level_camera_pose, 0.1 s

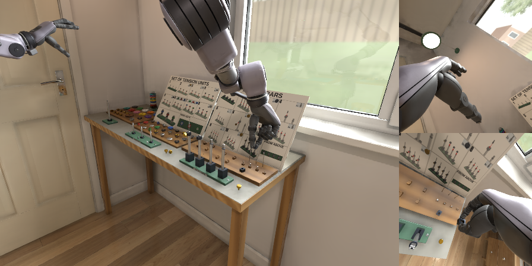R 188 295 682, -22 94 -26, 81 32 49, 2, tips 15 34 124, 21 59 125, 5 43 67, -12 42 60, -27 39 54. L -531 -15 1014, 49 37 79, -32 92 -24, 96, tips 15 12 123, 26 -105 124, 5 -106 125, -16 -106 122, -40 -102 103. Base. Camera 434, 0 35 94, 100 -1 0
R547574420478594474581532549002t500500500i500500500m500500500r500500500l500500500 L367496503549537579468592476096t500500500i500500500m500500500r500500500l500500500 B500500500

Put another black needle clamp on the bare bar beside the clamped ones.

R543570419483592465557538572000t501503499i500495498m500500501 L367496503548537579468592476096
